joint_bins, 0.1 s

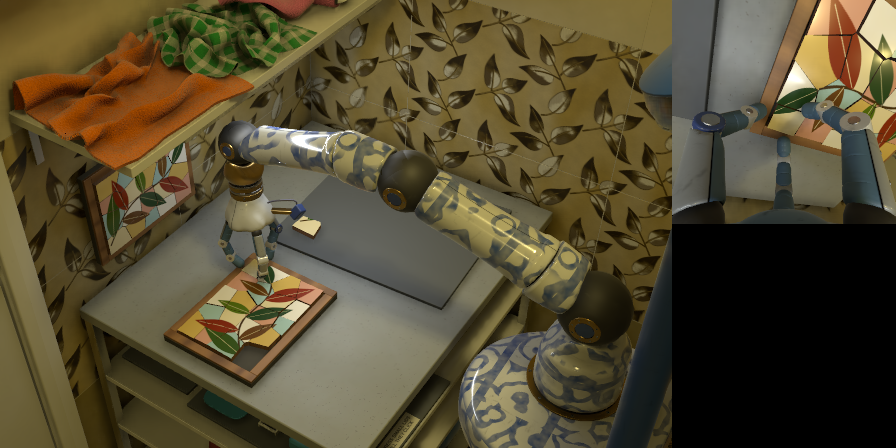R joints -6 62 -6 43 10 83 -83, 664 51 35, -12 7 -99, 13 99 6, 47, tips 0 -31 146, 27 16 146, -28 16 146. Torso joints 440. Base. Camera -162 1028 1206, 42 -63 -65, -84 -55 -1

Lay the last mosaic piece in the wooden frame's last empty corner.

128 127 128 127 128 130 128 88 128 126 129 129 128 129 128 128 128 128 128 128 128
